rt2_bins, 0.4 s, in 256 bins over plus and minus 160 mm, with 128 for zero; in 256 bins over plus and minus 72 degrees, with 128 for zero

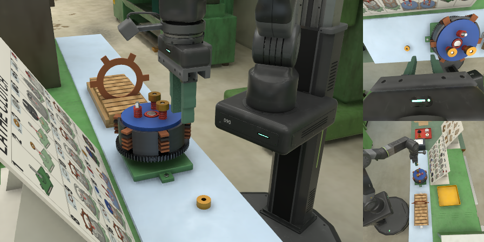R 586 154 152, 0 0 -100, -38 -92 0, 36. Base. Camera 1024 593 429, -64 -64 -43, -71 70 0

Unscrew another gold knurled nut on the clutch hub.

0 115 85 138 128 128 53 171 128 128 128
